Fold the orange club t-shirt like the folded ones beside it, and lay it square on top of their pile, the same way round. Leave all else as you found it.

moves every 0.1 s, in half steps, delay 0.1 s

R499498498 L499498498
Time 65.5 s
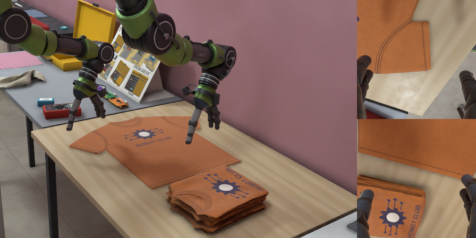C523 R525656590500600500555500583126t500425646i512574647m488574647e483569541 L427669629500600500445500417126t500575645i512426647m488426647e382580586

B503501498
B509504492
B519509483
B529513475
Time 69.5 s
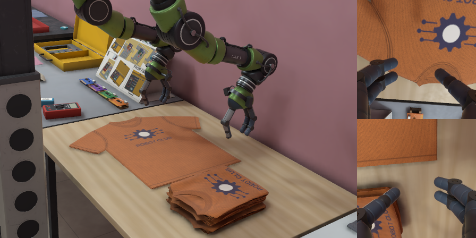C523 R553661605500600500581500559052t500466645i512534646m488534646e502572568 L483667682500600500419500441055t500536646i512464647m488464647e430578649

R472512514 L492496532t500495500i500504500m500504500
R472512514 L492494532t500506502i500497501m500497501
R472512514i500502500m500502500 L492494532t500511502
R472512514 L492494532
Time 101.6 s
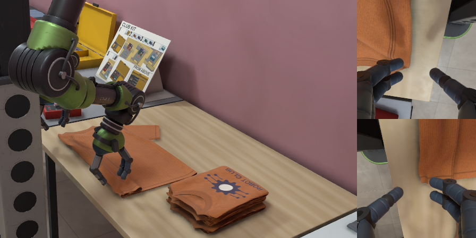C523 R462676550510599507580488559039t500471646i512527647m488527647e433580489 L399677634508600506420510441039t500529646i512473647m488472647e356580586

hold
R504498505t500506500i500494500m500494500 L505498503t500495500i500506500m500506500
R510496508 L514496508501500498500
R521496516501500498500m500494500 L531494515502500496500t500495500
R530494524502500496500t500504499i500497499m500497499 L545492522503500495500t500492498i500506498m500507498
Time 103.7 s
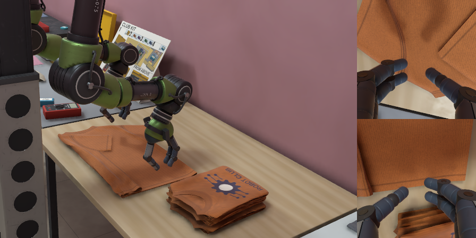C523 R497677576513599510579484559023t500479645i512520647m488519646e445596523 L452677659513599509421516441026t500522646i512478647m488480646e386598622

R558516543495500504500 L590516540497500505500
R556518543494500506500 L589518542496500507500
R555522542493500508500 L585522540492500510500
R551524540493500508500 L581524540492500510500
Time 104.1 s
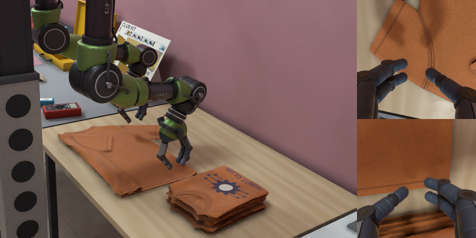C523 R506680583510599507580487559023t500479645i512520647m488519646e454598533 L467679665511599508420513441026t500522646i512478647m488480646e402598631

R545524534496500507500 L572526535492500510500
R538520530496500507500 L561524531493500508500
R530516521 L545518522
R519510515 L528510515498500504500
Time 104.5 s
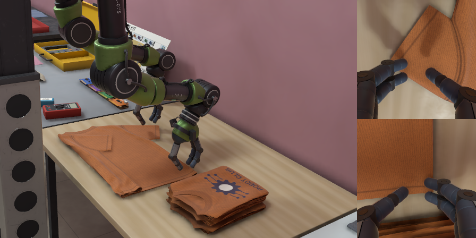C523 R514684589506600504580493559023t500479645i512520647m488519646e465598542 L479684671505600503420506440026t500522646i512478647m488480646e421594641

R510506508 L514504508499500502500
hold
R500500500500500500500
hold
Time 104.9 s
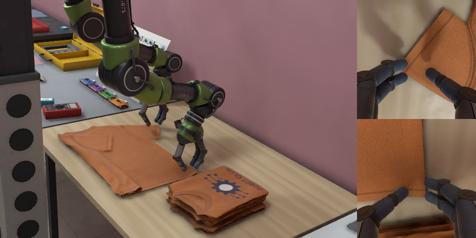C523 R517686591505600504580494560023t500479645i512520647m488519646e468598545 L483685673503600502420504440026t500522646i512478647m488480646e427591645

R500498500
hold
hold
R498498499
